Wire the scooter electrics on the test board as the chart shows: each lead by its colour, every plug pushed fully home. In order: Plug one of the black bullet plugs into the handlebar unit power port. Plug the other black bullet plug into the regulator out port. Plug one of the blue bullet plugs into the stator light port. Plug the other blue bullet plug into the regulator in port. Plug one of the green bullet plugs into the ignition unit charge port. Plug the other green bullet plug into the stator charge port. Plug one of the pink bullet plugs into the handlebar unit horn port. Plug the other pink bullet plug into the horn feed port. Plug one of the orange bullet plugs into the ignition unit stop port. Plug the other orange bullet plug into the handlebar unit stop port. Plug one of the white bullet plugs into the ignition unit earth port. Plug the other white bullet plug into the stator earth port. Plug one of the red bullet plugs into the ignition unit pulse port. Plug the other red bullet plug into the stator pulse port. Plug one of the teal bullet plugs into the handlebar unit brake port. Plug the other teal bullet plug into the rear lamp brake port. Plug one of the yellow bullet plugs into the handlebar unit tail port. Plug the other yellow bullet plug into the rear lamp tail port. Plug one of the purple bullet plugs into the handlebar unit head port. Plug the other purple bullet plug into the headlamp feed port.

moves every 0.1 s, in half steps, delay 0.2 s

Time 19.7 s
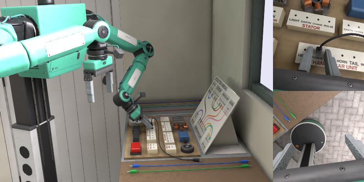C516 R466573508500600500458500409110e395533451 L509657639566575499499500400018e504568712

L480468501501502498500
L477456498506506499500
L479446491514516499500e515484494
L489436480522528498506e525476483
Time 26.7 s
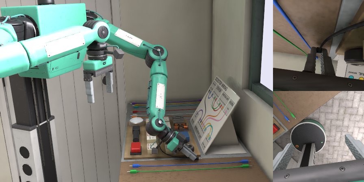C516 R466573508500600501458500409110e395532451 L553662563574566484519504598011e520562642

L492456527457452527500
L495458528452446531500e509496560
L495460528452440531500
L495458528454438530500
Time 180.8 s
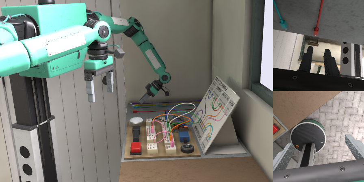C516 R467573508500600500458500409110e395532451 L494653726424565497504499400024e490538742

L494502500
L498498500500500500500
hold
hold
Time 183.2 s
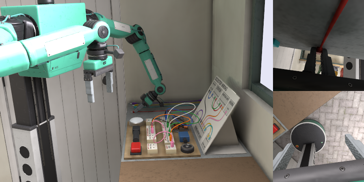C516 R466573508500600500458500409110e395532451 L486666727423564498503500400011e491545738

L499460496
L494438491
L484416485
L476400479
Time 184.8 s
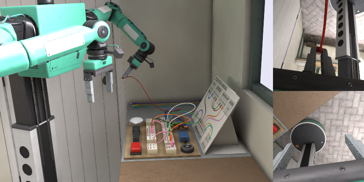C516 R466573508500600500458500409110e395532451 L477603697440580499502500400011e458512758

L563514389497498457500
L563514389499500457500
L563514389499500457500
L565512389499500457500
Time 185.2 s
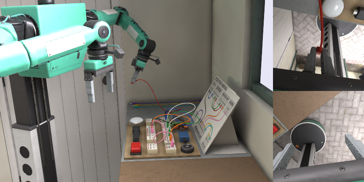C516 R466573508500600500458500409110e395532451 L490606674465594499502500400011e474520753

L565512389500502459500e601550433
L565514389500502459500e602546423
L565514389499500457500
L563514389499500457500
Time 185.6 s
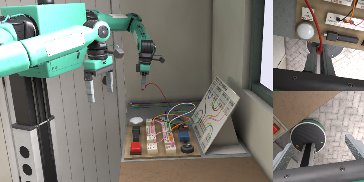C516 R466573508500600500458500409110e395532451 L503609653491600499501500400011e489528743

L561518392499500457500
L558522397500500459500
L555538406500500459500e558552395
L547558418499502457500
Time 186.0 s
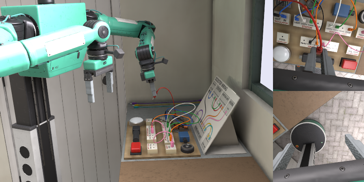C516 R466573508500600500458500409110e395532451 L517613629522598499501499400011e508539723

L541580432501502456500
L531596445500500461500
L522600457501500465500e500572428
L517596471501502471500e495562437
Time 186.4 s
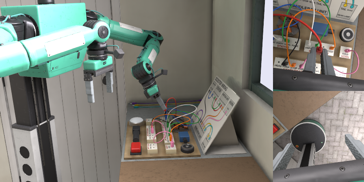C516 R466573508500600500458500409110e395532451 L528629611553585500500499400011e517557698

L510580483501502481500e491548457
L504562493501500489500e489538474
L500542500e492524484
L498524500e496512493
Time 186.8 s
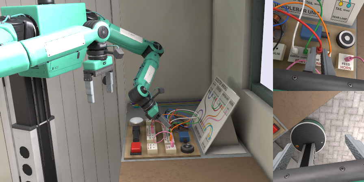C516 R466573508500600500458500409110e395532451 L530645606564577500500500400011e516566689

L499510502e499504496
hold
hold
hold
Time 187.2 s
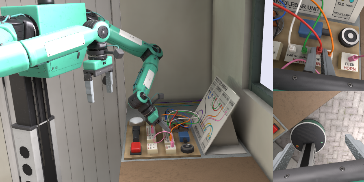C516 R466573508500600500458500409110e395532451 L530650606565576500500500400011e515569687

hold
hold
L499500504
hold
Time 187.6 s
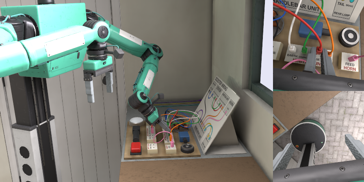C516 R466573508500600500458500409110e395532451 L530650606565576500500500400011e515569687

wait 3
L499500502
L499506502
L500510502
L500510502
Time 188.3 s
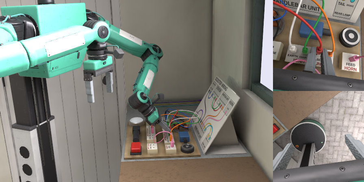C516 R466573508500600500458500409110e395532451 L530651606565576500500500400011e515569688

L499508502
L498510500
L498510500
L498510500
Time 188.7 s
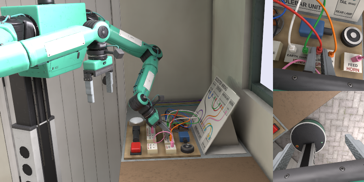C516 R466573508500600500458500409110e395532451 L531653606565576500500500400011e515570687

L499510502
L500512502
L500514502
L500514502
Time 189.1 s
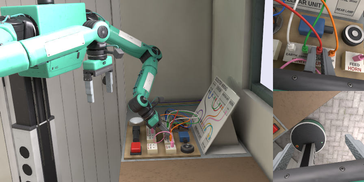C516 R466573508500600500458500409110e395532451 L530655606565576500500500400011e514572687

L500514502
L500518502
L500518502e500502494
L500500502500500500500
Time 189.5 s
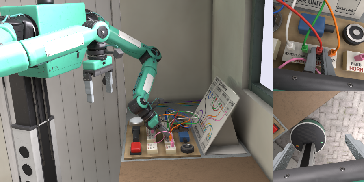C516 R466573508500600500458500409110e395532451 L530657606566575500500500400011e513573686

hold
hold
hold
hold
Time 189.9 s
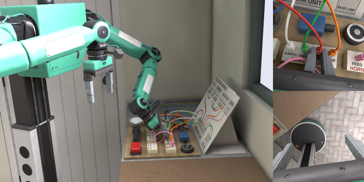C516 R466573508500600500458500409110e395532451 L530657606566575501500501400011e514572686

hold
L500498502499502502500
L500496502
L500496502500500500500
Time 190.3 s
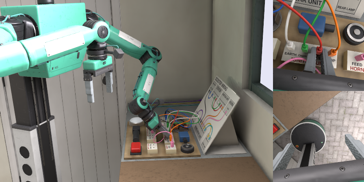C516 R466573508500600500458500409110e395532451 L530657606566575500500500400011e514572686

hold
hold
L498496500500500498515
L498496500500500498507
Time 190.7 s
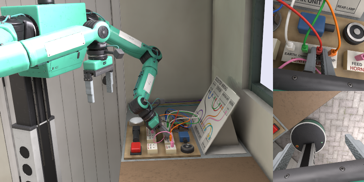C516 R466573508500600500458500409110e395532451 L531657606565576500499500400011e514572687

hold
hold
hold
hold
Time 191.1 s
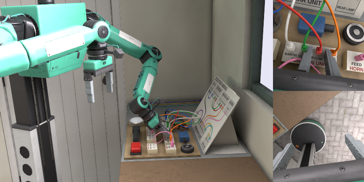C516 R466573508500600500458500409110e395532451 L531657606565576500499500400026e514572687

hold
L499498502
L497494503
L492488502
L486478501
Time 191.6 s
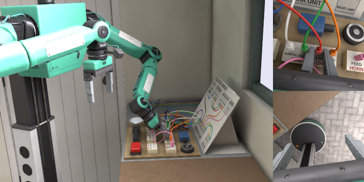C516 R466573508500600500458500409110e395532451 L530657606565576500499500400018e514572687

L478466503502500500500
L474448511507504502500
L474430519514508507500
L481416530523514511506e523448517
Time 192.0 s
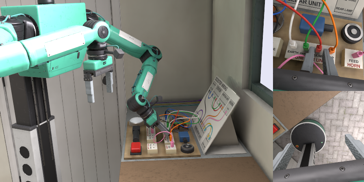C516 R466573508500600500458500409110e395532451 L527651607565576500499501400018e514570689

L489404540533520514500e530430519
L496398550540524519500e527420526
L500400558543526522500e520418532
L507412568543528524500e511420545
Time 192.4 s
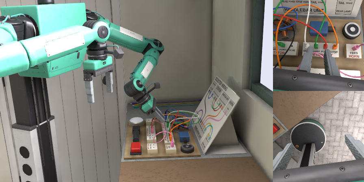C516 R466573508500600500458500409110e395532451 L524632613558581507485519403024e519556694

L516432580542530527500e501422553
L526456595540530529500
L535476607540530529500
L540492616538530529500
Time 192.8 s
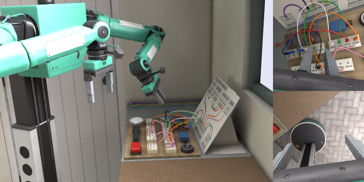C516 R466573508500600500458500409110e395532451 L526615628546586521459542419024e519540706

L540498618537530532500
L539506614535532534500e470466551
L535518607534532535500
L532538595532530535500
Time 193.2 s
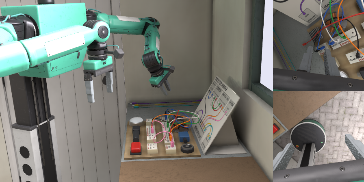C516 R466573508500600500458500409110e395532451 L534614650535587534436549441024e513533718

L525560584530530538500
L521578575529530540500
L519592567527530541500e522524466
L516598564524530539500
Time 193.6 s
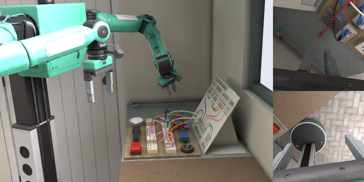C516 R466573508500600500458500409110e395532451 L542624673518585550411535473024e510532723

L513594561521528536500
L508586556519522532500
L508572548512516524500
L505552536508510515500
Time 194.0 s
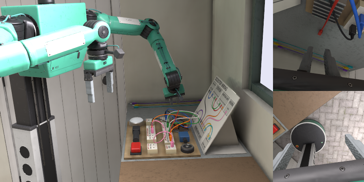C516 R466573508500600500458500409110e395532451 L545646687506579562401510497024e514540714

L500530523
L499514513
L497504505500500500500
hold
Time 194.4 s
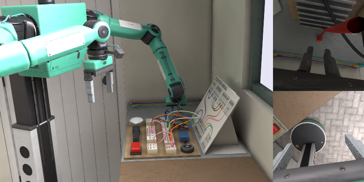C516 R466573508500600500458500409110e395532451 L547656694503576565400501503024e515544712

hold
hold
hold
hold
L498498499
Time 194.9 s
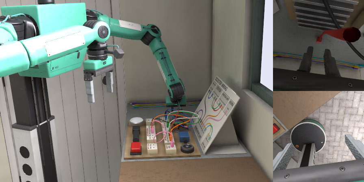C516 R466573508500600500458500409110e395532451 L547656694502576565400500503024e515544712

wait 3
L498508507494502500500e502496500
L500522515490504501500e496500507
L500532523488504501500e492508510
L500536525490504501500
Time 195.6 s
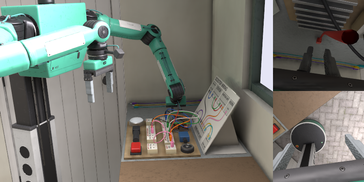C516 R466573508500600500458500409110e395532451 L547658695503577563400500504024e515544713

L501528518494502500500
L498518509
L497510503
L498506500
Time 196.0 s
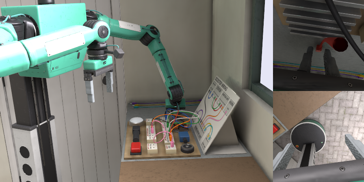C516 R466573508500600500458500409110e395532451 L547665699504581558400500506024e513546714

L498504500
L498504500
hold
hold
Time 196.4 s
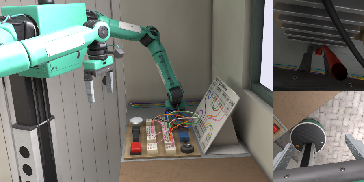C516 R466573508500600500458500409110e395532451 L547667699504581558400500506024e513547713

L498500500500500500476
hold
hold
hold
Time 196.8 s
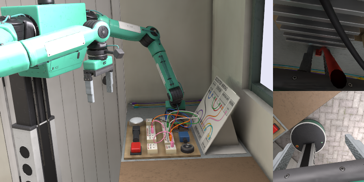C516 R466573508500600500458500409110e395532451 L547667699504581559400500506011e513547713

hold
hold
L500492498
L499480494498500499500
L496464491495492495500
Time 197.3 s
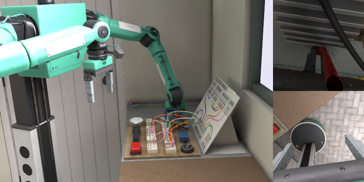C516 R466573508500600500458500409110e395532451 L547666699504581559400500506011e513547713

L494452485491484488500
L492442477485470481500
L490434469479456474500
L491432465472442470500
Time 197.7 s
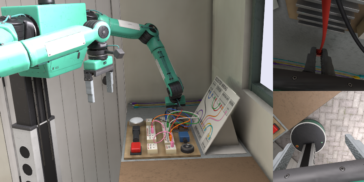C516 R466573508500600500458500409110e395532451 L546659696504584554400507498011e512543717

L489434466469434469500e469462547
L489432466468430471500
L489432464467428475500
L489434464468424481500
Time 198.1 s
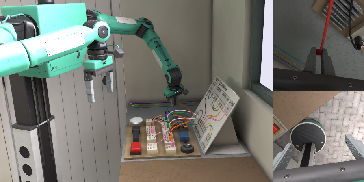C516 R466573508500600500458500409110e395532451 L545642688503594535419523446011e503534731

L489432464469424485500
L488428460470428487500
L486426454471432491500
L483430440476444496500
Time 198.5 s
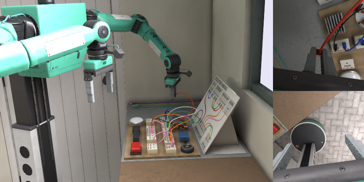C516 R466573508500600500458500409110e395532451 L543628679502599514464514408011e495529739

L481440424483456498500
L476460405490472492500e531498476
L475484395494486483500
L476514397497494470500
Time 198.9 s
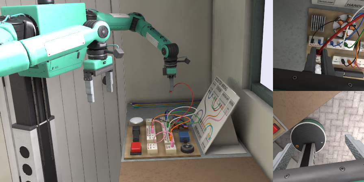C516 R466573508500600500458500409110e395532451 L540616667502600502496502400011e493527740

L476544405498498459500
L479572419499500449500
L483590432500502442500
L485596448499502447500e535586427
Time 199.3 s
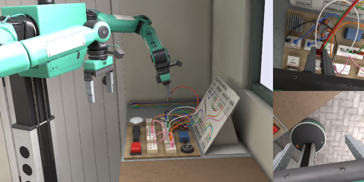C516 R466573508500600500458500409110e395532451 L535624643531595501501501400011e506535727

L488592462497502455500e522586431
L492578475498500469500e512570448
L493562487499500482500
L495540497
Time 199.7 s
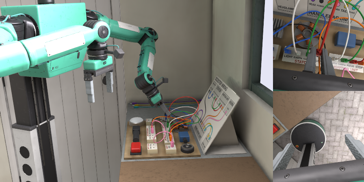C516 R466573508500600500458500409110e395532451 L532643634559581500500500400011e511552714

L497524503
L499510502
hold
hold
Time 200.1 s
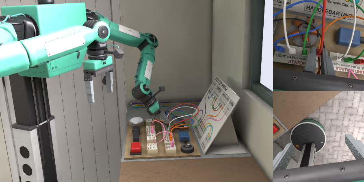C516 R466573508500600500458500409110e395532451 L532650634562579500500500400011e511557711

hold
hold
hold
hold
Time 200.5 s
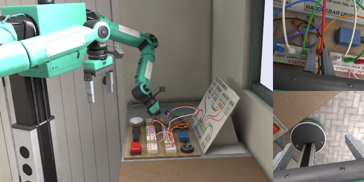C516 R466573508500600500458500409110e395532451 L532650633562579500500500400011e511557711

hold
L504500507
L509502512
L501502512
L490500511
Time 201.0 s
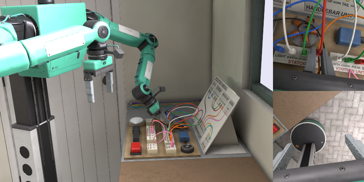C516 R466573508500600500458500409110e395532451 L533650634562579500500500400011e510556712

L483500506
L484500504
L494500500
L502500500
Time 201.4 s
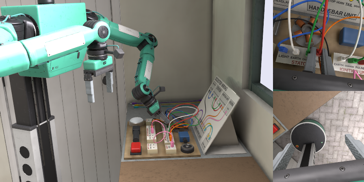C516 R466573508500600500458500409110e395532451 L531650636562579500500500400011e509557713

L504500499
hold
hold
hold
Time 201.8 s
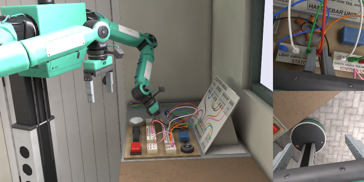C516 R466573508500600500458500409110e395532451 L532651636562579500500500400011e510557713

L498478499e506488500
L497454497e508476506
L496428493e507468511
L493412489e505464513
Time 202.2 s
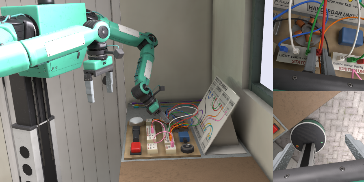C516 R466573508500600500458500409110e395532451 L532648635562579500500500400011e510556713

L496422491e504470509
L498444492e505478505
L499470496
hold
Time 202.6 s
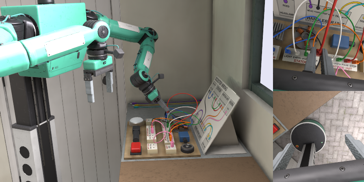C516 R466573508500600500458500409110e395532451 L531631633562579500500500400011e511548716

hold
hold
hold
hold
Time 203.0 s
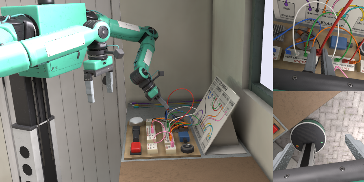C516 R466573508500600500458500409110e395532451 L531630633562579500500500400011e511547716

hold
hold
hold
hold
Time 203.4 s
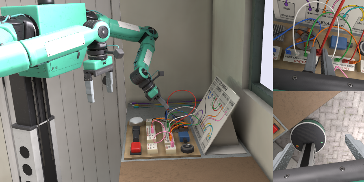C516 R466573508500600500458500409110e395532451 L531630633562579500500500400011e511547716

L501516498
L505534497
L505546497
L503550497
L501548498
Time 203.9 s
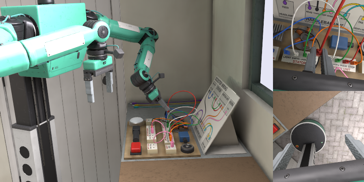C516 R466573508500600500458500409110e395532451 L532633633562579500500500400011e511549715

L498544500e504518483
L497538503
L496532509
L494524510
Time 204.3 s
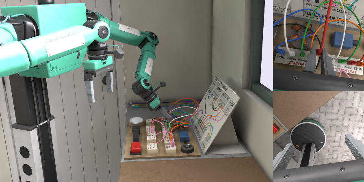C516 R466573508500600500458500409110e395532451 L533645632562579500500500400011e512555711

L494516510
L495508505
hold
L498498500
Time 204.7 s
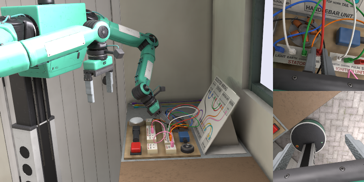C516 R466573508500600500458500409110e395532451 L532650634562579500500500400011e511557711

hold
hold
hold
hold
